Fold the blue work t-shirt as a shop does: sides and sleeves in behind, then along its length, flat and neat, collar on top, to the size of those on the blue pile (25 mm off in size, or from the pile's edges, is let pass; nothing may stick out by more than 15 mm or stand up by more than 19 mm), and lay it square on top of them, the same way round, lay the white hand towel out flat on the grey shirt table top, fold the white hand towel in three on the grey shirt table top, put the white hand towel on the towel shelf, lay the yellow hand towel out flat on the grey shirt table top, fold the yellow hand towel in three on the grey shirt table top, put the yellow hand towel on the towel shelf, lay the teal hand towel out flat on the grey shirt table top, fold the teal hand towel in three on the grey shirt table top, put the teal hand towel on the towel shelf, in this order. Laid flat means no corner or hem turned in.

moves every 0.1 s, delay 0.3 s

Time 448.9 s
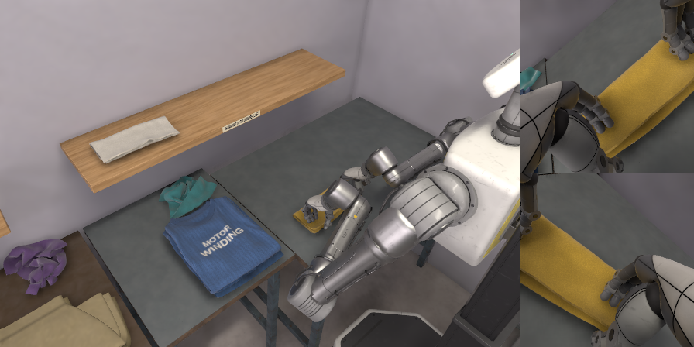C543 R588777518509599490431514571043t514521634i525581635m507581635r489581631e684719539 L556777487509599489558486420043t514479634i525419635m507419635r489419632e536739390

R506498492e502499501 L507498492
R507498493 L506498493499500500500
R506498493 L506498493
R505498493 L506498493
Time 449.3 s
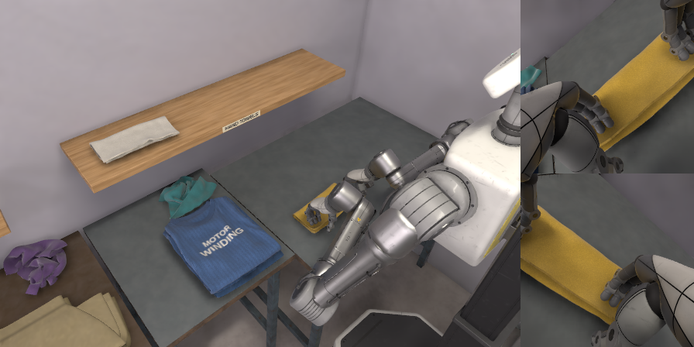C543 R590777515509599490431513571043t514521634i525581635m507581635r489581631e686720538 L558776484509599489558486420043t514479634i525419635m507419635r489419632e537739387

R505497492 L506498493
R505497492t500499500i500501500m500501500r500501500 L505497493t500501500i500499500r500499500e499499497
R506496493 L506495492501500500500e499499496
R506494493501500501500t500499500 L506493492502500501500t500502500m500499500
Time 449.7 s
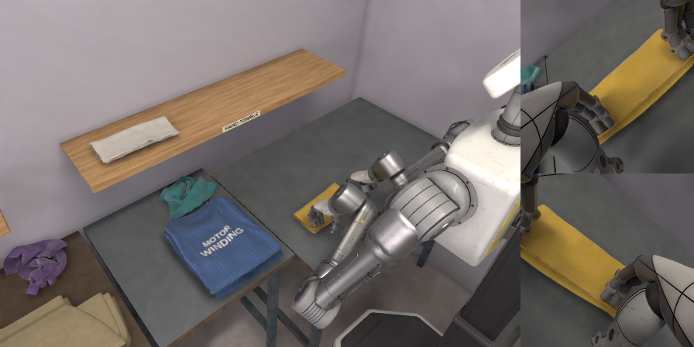C543 R592776513509599490431514571043t514521634i525581635m507581635r489581631e687720538 L561776482509599488558486420043t514479634i525419635m507419635r489419632e538740386

R506490494503500503500t500498500i500501500m500501500r500501500 L506491493503500502500i500499500m500498500r500499500
R505488495504500504500 L504490494504500503500
R502489498504500504500 L502490497504500504500t500501500
R499491502504500504500 L499491501505500504500
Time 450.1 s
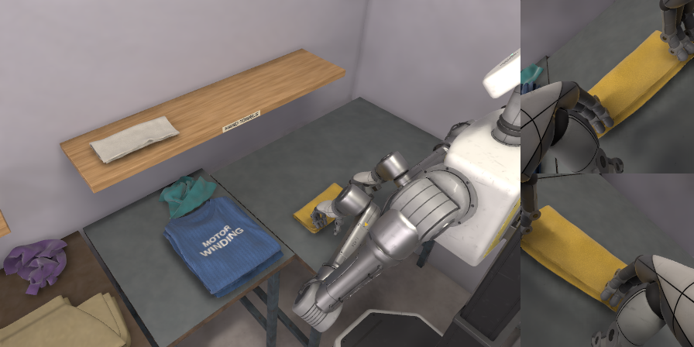C543 R594774510508599491431512571045t514520634i525582635m507582635r489582631e688721537 L563774479508599490558488420045t514480634i525419635m507419635r489418632e539740384

R495493507505500504500 L495492506505500504500
R492494510505500504500 L493493510505500504500
R492495510504500504500e497496504 L492495511504500503500
R494497508503500503500e498495504 L493497510503500502500
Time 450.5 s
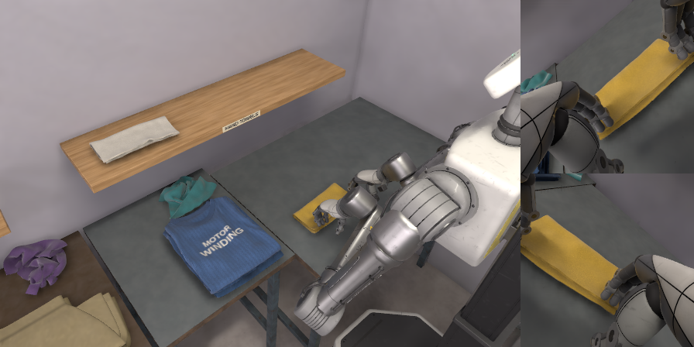C543 R594770510502600497430504572047t513519634i525582635m507582635r489583631e690721536 L563770479503600497559496419047t513481634i525418635m507417635r489417632e539740382

R497498505 L496498505502500501500
R499499501 L499498501
hold
hold
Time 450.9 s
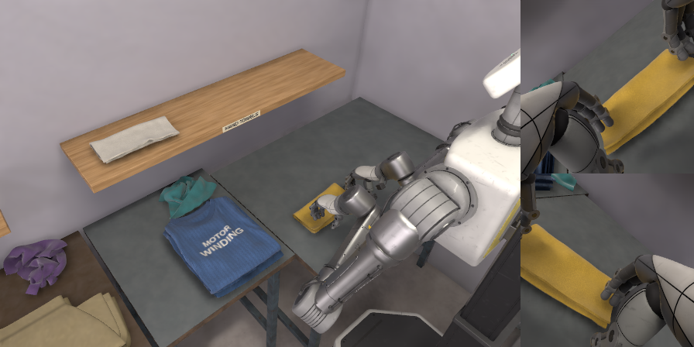C543 R591769515497600502430497572047t513519634i525582635m507582635r489583631e689720537 L559768484499600502559502419047t513481634i525418635m507417635r489417632e538739384

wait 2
L500500499
hold
L501500499
L501500499
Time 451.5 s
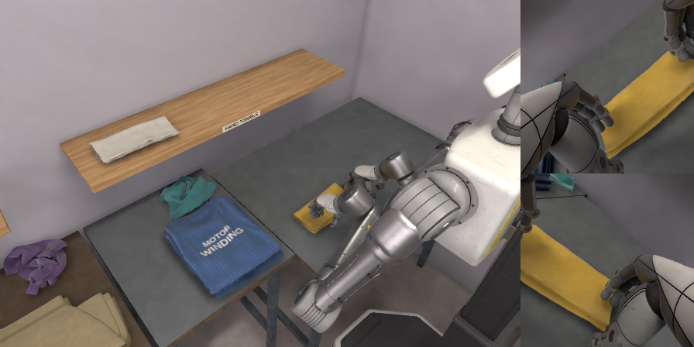C543 R591769515497600502430497572047t513519634i525582635m507582635r489583631e689720537 L559768484499600502559503419047t513481634i525418635m507417635r489417632e538739384

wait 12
R499500500501500501500 L499500500501500501500
R497502501501499502500 L498502501502500502500
R495504502502499503500 L496505503503500502500
R494506504504498504500 L495507505504499503500
R494508504504498504500 L494509505505499503500
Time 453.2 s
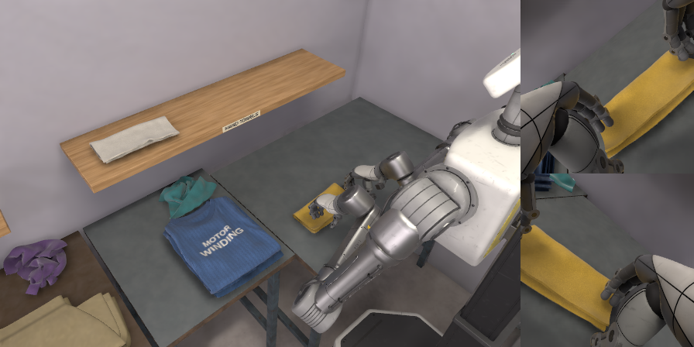C543 R591769515496600503430496572047t513519634i525582635m507582635r489583631e689720537 L559769484498600503559504419047t513481634i525418635m507417635r489417632e538739383

R495508504504498504500 L495510505505499504500e499500497
R496509502504499505500 L497510504505499504500
R497511501505498505500 L498511503505500504500
R499512500504498504500 L500512500504500503500
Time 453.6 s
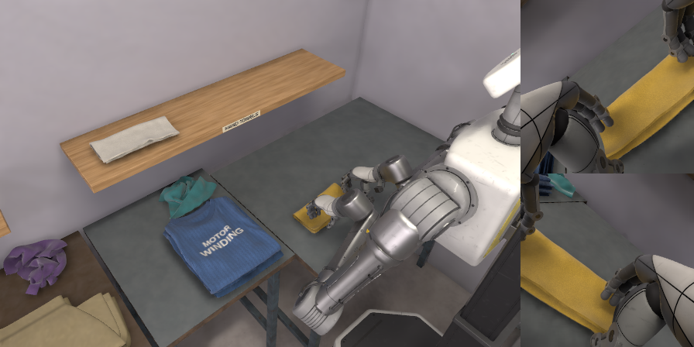C543 R588772517492599507429489570047t513519634i525582635m507582635r489583631e690721536 L557772486494599508559510420047t513481634i525418635m507417635r489417632e538739382

R501514499 L501512498503500502500
R501514499501500502500e501503497 L501513498
R500513500 L500513499
R499510501 L500510499
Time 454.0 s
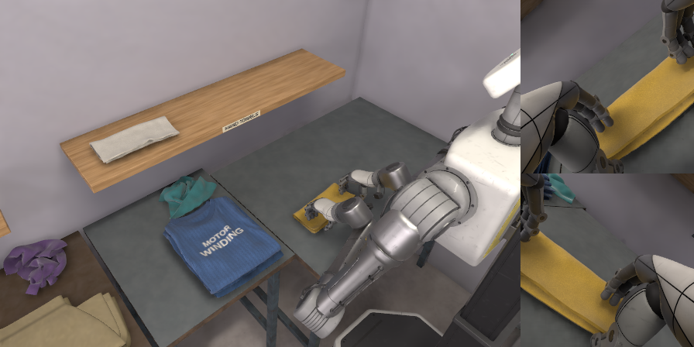C543 R586776518486598512428481567047t513519634i525582635m507582635r489583631e692723534 L556777488489598514559518421047t513481634i525418635m507417635r489417632e540740380

R499507500t500502500i500499500m500498500r500499500 L500506499t500498500i500501500m500502500r500502500
Rt500505500i500498500m500499500r500495500 L500502500501500501500t500496500m500501500r500504500
R500502499501500501500t501510499i500496500m500498500r500494500 L500502501502500501500t501491499i500504500m500502500r500505500
R499502501t501516497i499492499m499496499 L499502502502500501500t501484497i500508499m500504499
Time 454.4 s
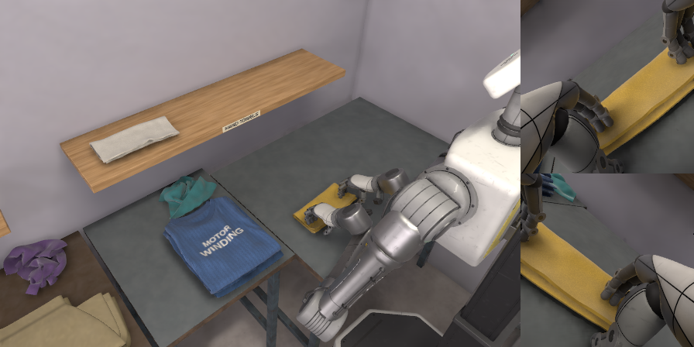C543 R586781518484598513428480567047t513519634i525582635m507582635r489583631e692724533 L556781487489598515559519421047t513481634i525418635m507417635r489417632e541740379

R499501501502500501500t501515497i499491499m499494499r500497500 L499502502502500501500t501484497i500509499m500505499r500503500
R499499501502500502500t501516496i499489498m500492499r500496500 L499500501502500502500t501484496i499510498m500507499r500504500
Rt500512497i500491498m500493499r500496500 Lt500488497i499509498m500506499r500504500
R500499500501500502500t499507498i500493498m500494499r500495500 L500499500502500501500t500491497i499508498m500506499r500505500
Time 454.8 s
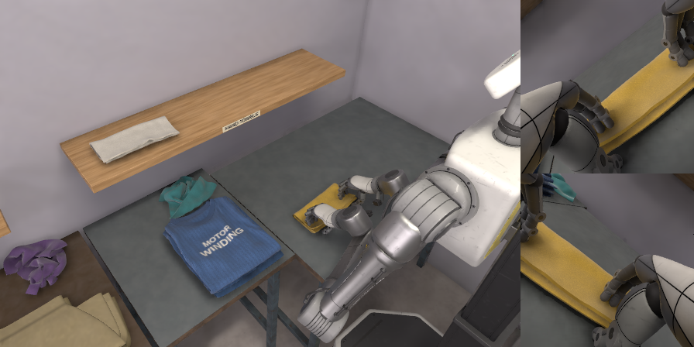C543 R586782519484598514429479567030t516532632i524576635m506579635r489577631e692725532 L555782488488598517559521422031t516469632i525423635m506421635r489422632e541741378

R499499500502500502500t499502501i500496500r500495500 L499499501502500501500t499494499i500506499m500505500r500504500
R499499500502500502500t498499501i500499500m500498500 L499500501502500502500t499498500m500504500r500504500
R500499500502500502500t499501500i500498500m500497500r500497500 L499500501502500502500t499496500i500505500m500504500r500503500
R500500501502500503500t499501500i500498500r500497500 L500500500503500502500t499497500r500503500
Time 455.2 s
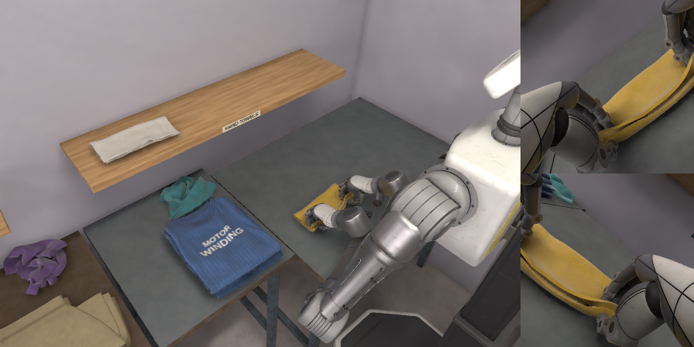C543 R585782519481597516429475566010t518543630i524567633m506571634r489571631e692725532 L555782489486597519558524422010t518456629i524433633m506428634r489428632e541741378

R499500501502500503500t499502500 L500500500503500502500t499495499i500506499m500504499r500503500
R499500501503500503500t499505499i500496500m500497500r500498500 L500499500503500502500t499495499m500504500r500504500e499499499
R499500500503500503500t500508498i500494499m500496500r500498500 L499499500503500502500t499494498m500504499e498499500
R499500500503500503500t500511496i499492498m500495499r500498500 L499499501504500503500t500493498i499506498m500504499r500503500e500499499
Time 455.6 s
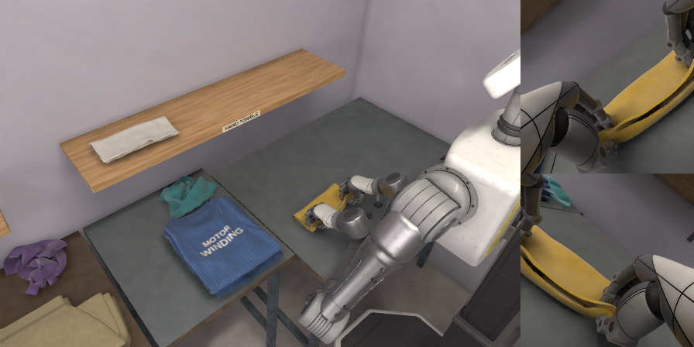C543 R585782519478596519430471565010t517542631i524566634m506569634r489567631e693726531 L554782489483596523557528423007t518456631i524434634m507431634r489432632e542741377

R499500500503500504500t500512496i499492498m500494499r500497500 L500500501504500503500t500491497i499508498m500504499
R500500500504500504500t500512495i499492497m500494498 L500500500505500504500t500489496i499509497m500504499
R500501501505500505500t500513495i499491497r500498500 L499501500506500504500t500489496i499510497m500504499r500501500
R500500501505500506500t501513495m500494498r500498500 L499500500506500505500t500488496m500504499r500502500
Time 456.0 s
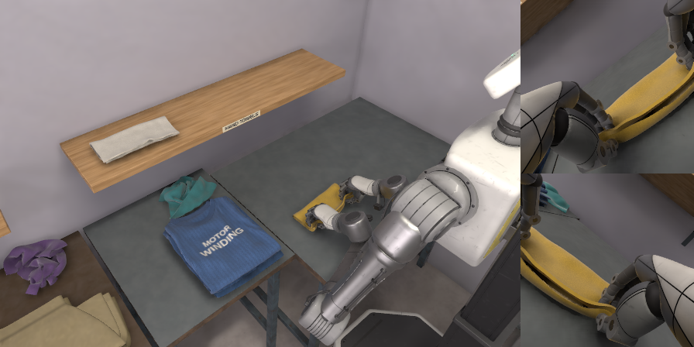C543 R584781520474594523431466564006t518544631i524564634m506567635r489565631e694727529 L554781490480594527556534425004t518455631i524435634m507434634r489436632e542741376

R500501501505500506500t500513495 L499500500506500504500t500488496i499510497m499505499
R500501500t501513495i499490497 L500500499504500503500t500488495i499511496
Rt501513495 Lt500488495m500506498r500502499
Rt501513495r500499500 Lt500489496m500505498
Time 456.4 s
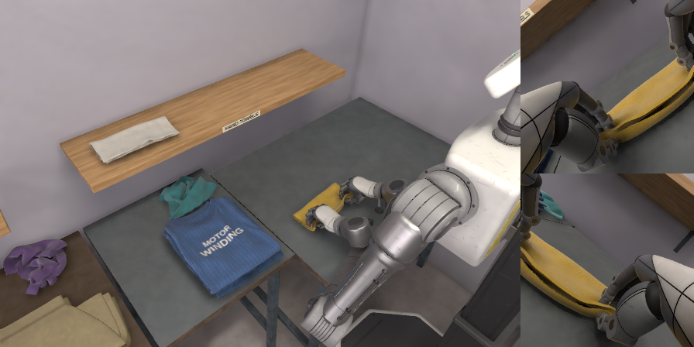C543 R584781520467590529434457561004t518545631i524564634m507565635r489562631e695728527 L553781491474590534554543428003t518454631i525435635m507435634r489438632e544741375

Rt501514495m500494498 Lt500489495r500501500
Rt501514495i499490496 Lt500488495i498512496m500505498
Rt501514495i499489496m499493498 Lt500487495
Rt501514494r500499500 Lt500487495
R500500501t501514494i498489496 L501499500t501487495m500506498r500501500
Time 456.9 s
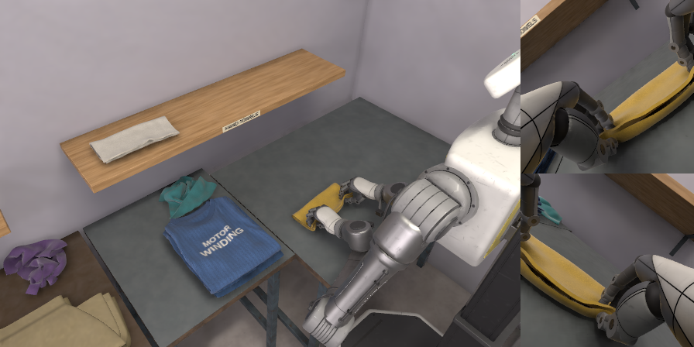C543 R583781520465589530435454561004t518545632i525564635m506565635r489561632e695729527 L553781490472589536553546429002t518454631i525436635m507436635r489439632e544741374

R501497501t501514494m500493497 L501496500t501487495
R501493502t501514494e499496505 L500492500t501487495
R500487502t501514494e498495507 L499486501t501487495i498513496
R498483501t501514494e498495507 L498482503t501487495
R499487500t501514494 L498487502t501486494r500501500
Rt501514494 L500494500t501485494m499506497
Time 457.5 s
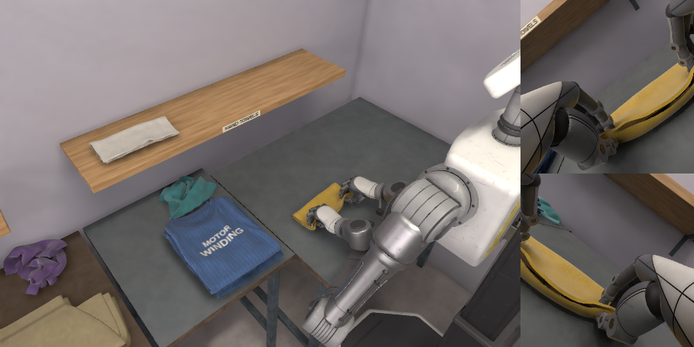C543 R583780521466589530435454561004t518545632i525564635m506565635r489560632e695727528 L553779491472589536553546429002t518454631i525435635m507436635r489440632e543741374

Rt501514494r500499500 Lt501485494i498513495
R500499499501500501500t501514494 Lt501485494
Rt501514494 Lt501485494
Rt501514494 Lt501485494m500506498
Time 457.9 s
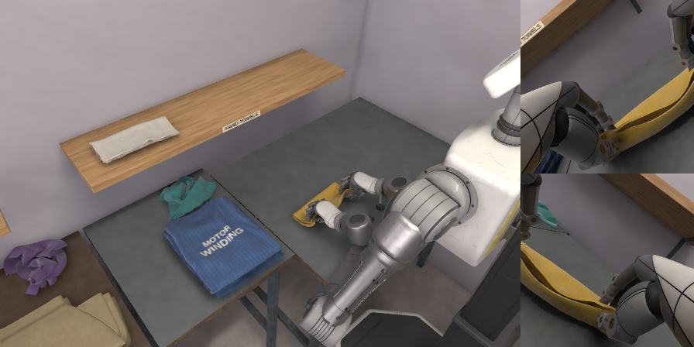C543 R583776521466589530435454561004t518545632i524564635m506565635r489560632e695727529 L553775492472589536553546429002t518454632i525436635m506436635r489441632e543741375

Rt501514494 Lt501485494
R500497500t501514494 L500497500t501485494
R499495500t501514494 L499494502501500500500t501485494
R499490501501501501500t501514494 L498490503502501501500t501485494r500501500
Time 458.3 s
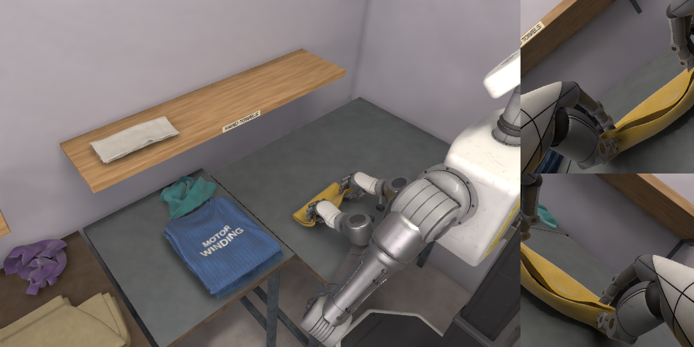C543 R583776521465588531435453560004t518545632i525564635m506565635r489560632e695727529 L553775492472589536553546429002t518454632i525436635m506437635r489441632e543741375

R499486502t501514494 L497487504t501485494e492497505
R498481503502501502500t501514494 L496482506502502502500t501485494i498514495e490495506
R496476504503501503500t501514494 L495477508503502502500t501485494e489495507
R496471505503501503500t501514494 L494472509503503502500t501485494m500507497e488495508
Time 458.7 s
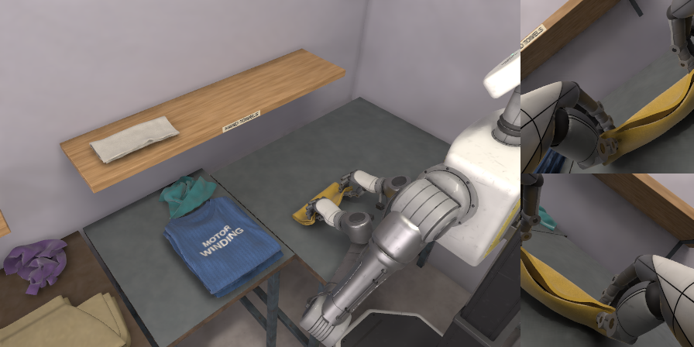C543 R582772522464588531436453560004t518545632i525564635m506565635r489560632e695726529 L552772493472588538552547429001t518454632i525436635m506437635r489442632e541740376

R497466506503501503500t501514494e496492510 L493467511504503502500t501485494e487494509
R495463507503501503500t501514494e494490511 L493464511504503503500t501485494e486492510
R493462508504501504500t501514495e492491510 L493464510505503503500t501485494e485491510
R492463509504501504500t501514495e491493509 L491463510505504503500t501485494
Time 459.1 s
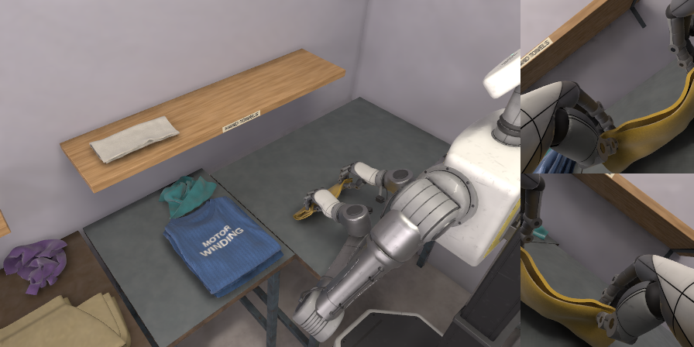C543 R581761524462585535439448559004t518545632i525564635m506565635r489559632e694724532 L549761497471586543548552429001t518454632i524436636m507437635r489442632e536738379

R492463509504501504500t501514495e490492510 L489463511504504503500t501485494
R490462510503501503500t501514494i498487496m500492497e489490511 L488462512504502503500t501485494
R490462512503501503500t501514494e488488512 L488463513503500502500t501485494
R490463512t501515494e488486513 L489464514503500502500t501485494
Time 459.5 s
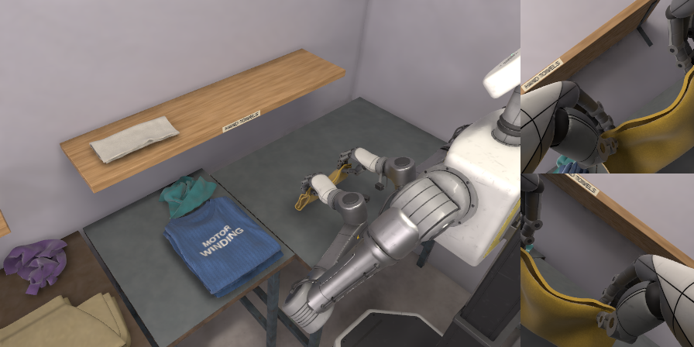C543 R577746529458581540442442557003t518546632i525564635m506565636r489559632e691721537 L545746502470582549542558430001t518453632i524435636m507437635r489442632e529734383

R490463513502500502500t501515494r500499500e487486514 L490464514503500502500t501485494
R489464513503500502500t501515494i499487495m500491497e487485514 L489463514503500502500t501485494
R488464513503500503500t501516494e487485513 L488463513503500502500t501485494
R488464514502500503500t501516494e488483513 L488463513t501485494
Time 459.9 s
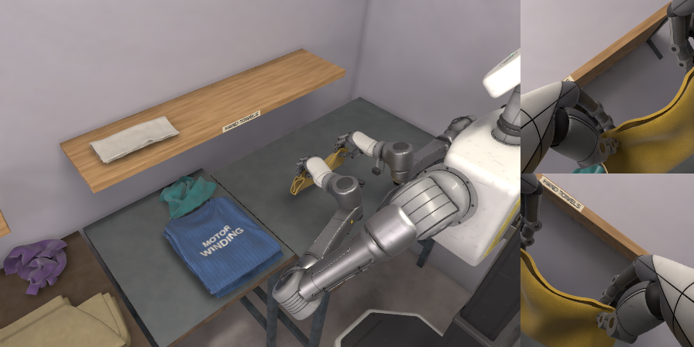C543 R573730534456579542444439556003t518545632i524564636m507565636r489559632e686715542 L540731508468579553541562432001t518453632i524435636m507437635r489442632e524730390

R490465514502500502500t501516494m499491496r500499500e489483513 L489464513502500502500t501485494
R490464514503500502500t501516494i498486495e488482512 L490464513503500502500t501485494
R489463513502500502500t501516493e487481512 L490463512503500502500t501485494
R490462513502500503500t501516493e489480512 L490464511503500502500t501485494r500501500
